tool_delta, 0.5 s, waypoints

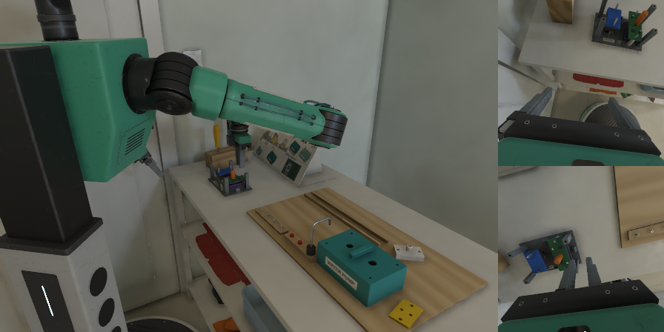R -46 477 1130, -1 100 -1, 40 0 -92, 21. L -379 514 1191, 47 85 24, 46 0 -89, 110. Base. Camera 610, -1 40 92, 100 3 0

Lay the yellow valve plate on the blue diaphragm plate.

R525662491500500531551 L500501500 B500500500
